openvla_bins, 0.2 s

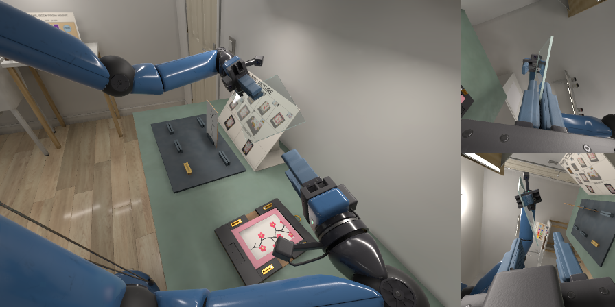R 118 24 403, -29 -66 69, 30 62 72, 44. L 64 -157 542, 42 64 -64, -36 -53 -77, 6. Base. Camera 624, 5 -76 -65

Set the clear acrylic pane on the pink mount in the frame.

125 120 121 139 129 114 119 128 128 128 128 128 128 1 128 128 128
